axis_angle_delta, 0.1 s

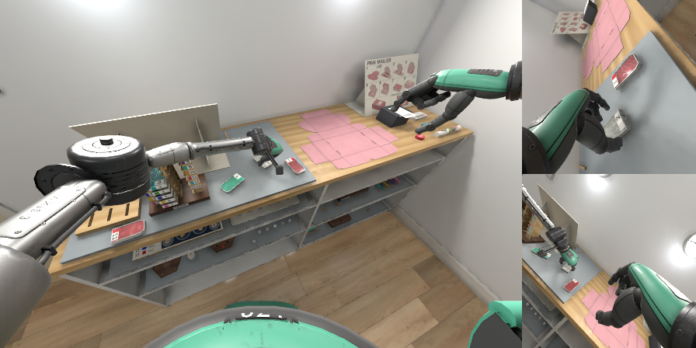R 470 -344 339, 28 23 -93, 72 59 36, 38, tips 15 10 124, 15 83 125, 6 44 74, -10 40 66, -22 39 59. L 631 -27 56, 33 27 -90, -63 77 0, 40, tips 15 -9 124, 15 -84 125, 6 -44 74, -10 -40 66, -22 -39 59. Base. Head 0 45. Camera 98 0 547, 68 0 -73, 0 -100 0

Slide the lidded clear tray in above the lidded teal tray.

right position: 0.0 0.0 0.0; gripper: 3.8; thumb: 0.1 0.0 0.0; index: 0.0 0.0 0.0; middle: 0.0 0.0 0.0; ring: 0.0 0.1 0.0; little: 0.0 0.1 0.0
left position: 0.4 0.2 -1.7; rotation: -0.53 -0.51 -0.68 0.1; gripper: 3.9; thumb: 0.0 -0.1 0.0; index: 0.0 0.1 0.0; middle: 0.0 0.0 0.0; ring: 0.0 0.0 0.0; little: 0.0 0.0 0.0
base: 0.0 0.0 0.0
